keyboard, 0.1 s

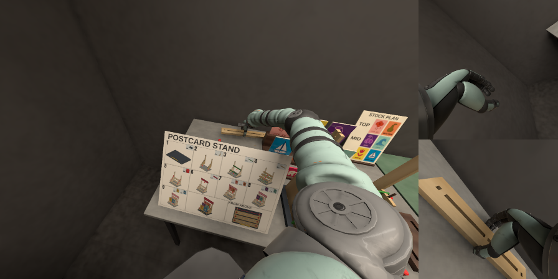R 254 564 678, 0 100 0, 6 0 100, 42, tips 13 9 104, 20 64 105, 6 64 105. L -487 225 73, -10 96 24, 29 26 -92, 18, tips 13 -24 105, 20 -54 105, 6 -54 105. Base. Head -33 38. Camera 584, 4 69 73, 100 -6 0

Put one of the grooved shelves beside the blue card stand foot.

R> r8 x15
